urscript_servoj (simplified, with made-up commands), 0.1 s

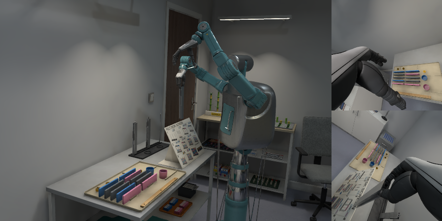R joints 129 64 -94 109 117 -77 8, 398 -232 517, -10 3 -99, 72 69 -5, 3, tips 17 34 123, 17 58 125, 7 45 63. L joints 127 23 -59 66 74 -115 38, 478 184 705, 0 0 -100, -100 0 0, 96, tips 15 12 123, 21 -106 124, 4 -106 125. Torso joints 428. Base. Camera 864 1872 750, -16 -97 -18, -99 16 4
right: servoj([2.2496, 1.1128, -1.6319, 1.9000, 2.0361, -1.3429, 0.1317])
right: rq_move(247)
right: set_thumb([0.017, 0.034, 0.123])
right: set_index([0.017, 0.058, 0.125])
right: set_middle([0.007, 0.045, 0.063])
left: servoj([2.2131, 0.4022, -1.0378, 1.1487, 1.2973, -2.0137, 0.6718])
left: rq_move(0)
left: set_thumb([0.015, 0.012, 0.123])
left: set_index([0.021, -0.106, 0.124])
left: set_middle([0.004, -0.106, 0.125])
set_torso([0.428])
set_base([0.000, 0.000, 0.0000])

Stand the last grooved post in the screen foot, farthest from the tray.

right: servoj([2.2931, 1.0906, -1.6590, 1.8266, 1.8898, -1.3860, 0.3485])
right: rq_move(255)
right: set_thumb([0.022, 0.060, 0.112])
right: set_index([0.022, 0.030, 0.111])
right: set_middle([0.007, 0.045, 0.064])
